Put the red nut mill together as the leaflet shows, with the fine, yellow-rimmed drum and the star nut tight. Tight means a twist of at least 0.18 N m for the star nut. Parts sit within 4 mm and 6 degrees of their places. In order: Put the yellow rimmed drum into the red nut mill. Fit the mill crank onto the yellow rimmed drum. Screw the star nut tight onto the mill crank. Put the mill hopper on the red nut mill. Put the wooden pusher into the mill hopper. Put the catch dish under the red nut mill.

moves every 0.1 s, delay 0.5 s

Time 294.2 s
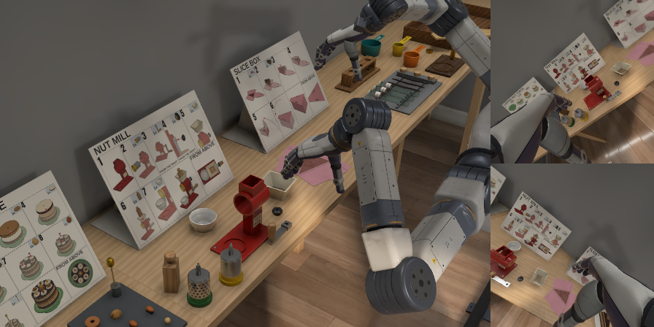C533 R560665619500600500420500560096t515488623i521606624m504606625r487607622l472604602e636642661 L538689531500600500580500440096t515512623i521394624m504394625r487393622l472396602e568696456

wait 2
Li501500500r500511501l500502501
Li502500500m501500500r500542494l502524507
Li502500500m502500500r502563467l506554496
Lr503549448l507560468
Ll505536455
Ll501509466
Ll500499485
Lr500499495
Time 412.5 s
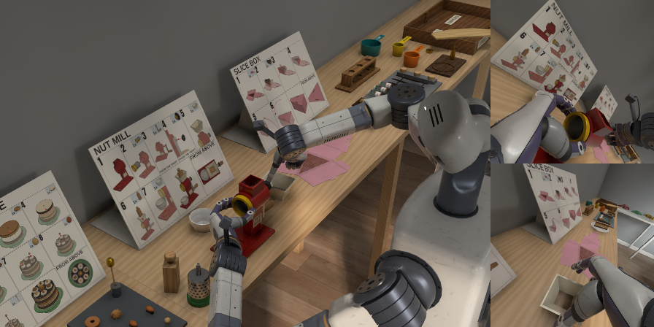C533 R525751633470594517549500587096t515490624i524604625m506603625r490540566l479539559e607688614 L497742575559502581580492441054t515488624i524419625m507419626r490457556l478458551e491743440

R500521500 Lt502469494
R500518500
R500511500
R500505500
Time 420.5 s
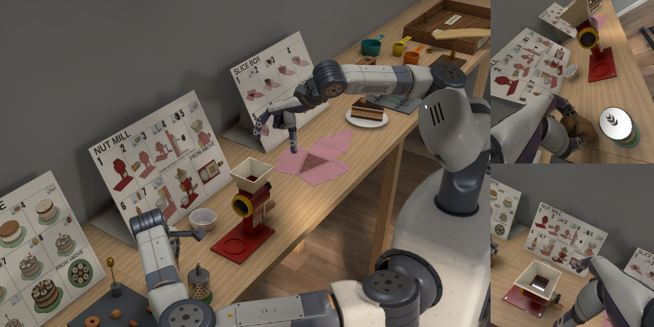C533 R522705600484596479421499561096t515489623i524606624m507605625r490540564l478539557e630674614 L455752534500600500493500400035t516480624i524429625m506429626r490460561l479461555e475701433

R504500504e504501499 L526448529500509500500t501481496i499508498m500509497l500499499
R500500500 L530449531500509499500t502475494i499511498m500512496r499499499
L532452533500509500500t502472492i499513497m500513495r499499499l500499500
L534455536500510500500e508474540
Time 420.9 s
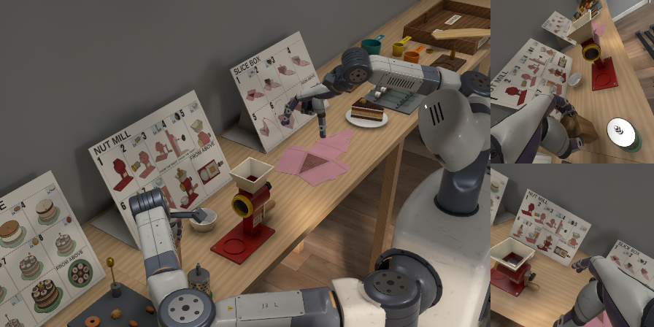C533 R542704616488598485420500560096t515489623i524606624m506605625r490540566l479539559e648679612 L457738537500600500488500401036t515480624i524429625m506429626r490459558l479460552e474696435

L536458538500510500500t502474493
L538462540500511500500t502475494i498512497m499513496
L540467542500511500500
L541476545500512500500t502477495i498511498m499511497
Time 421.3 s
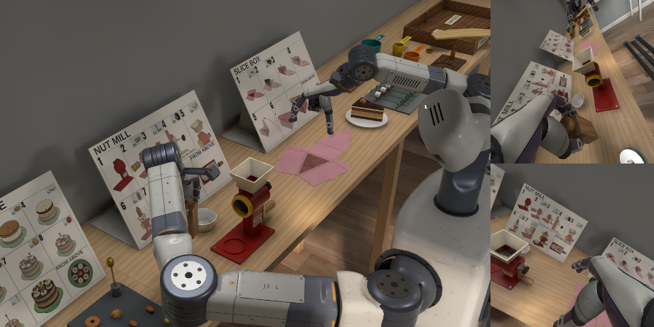C533 R546705620490599486420500560096t515489623i524606624m506605625r490540566l478539560e651680611 L468717548500600501476501403036t515480624i524430625m506430625r490458556l478459551e475686447

L542485545500513500500t502479495i499510498e527487552
L537501539500512500500t501480496i499509498m500510497e524495543
L530513531500511500500t501482496m500509497e520503533
L517520518501507500500t501483497i499508498
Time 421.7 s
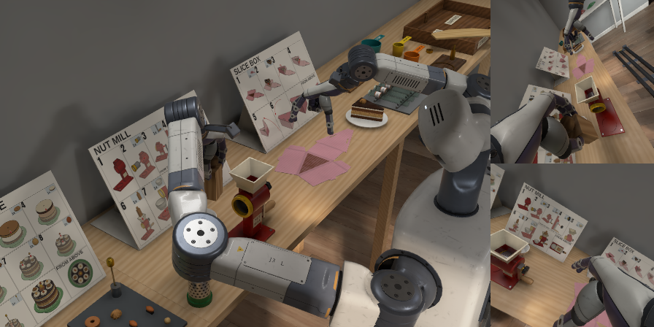C533 R546705620490599486420500560096t515489623i524606624m506605625r490540566l478539560e651680611 L483700563500600500462500407035t515480624i524430625m506430625r490457556l478458551e479677464

L507516508501504500500t501484497
L500508501
L500503500t501482496
hold
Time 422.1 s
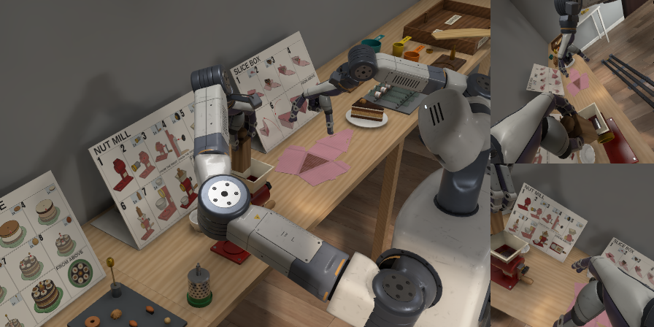C533 R546705620490599486420500560096t515489623i524606624m506605625r490540566l478539560e651680611 L500693580500600500447500415036t515480624i524429626m506429626r490457556l478458551e490672485

Lt501480496i499509498
Lt501479495m500510497
Li499510498
hold
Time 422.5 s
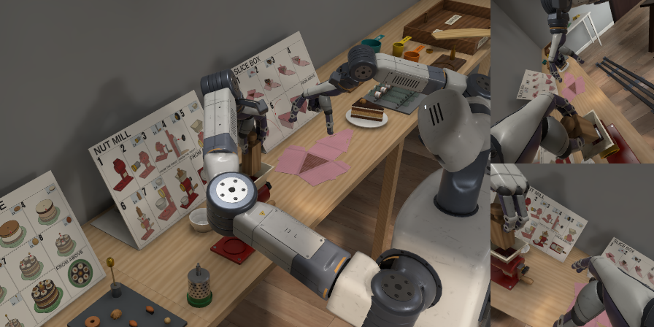C533 R546705620490599486420500560096t515489623i524606624m506605625r490540566l478539560e651680611 L504700585500600500441500420036t515481625i524430625m506430626r490457556l478458551e492675490

hold
hold
hold
Lt501481496i499509498
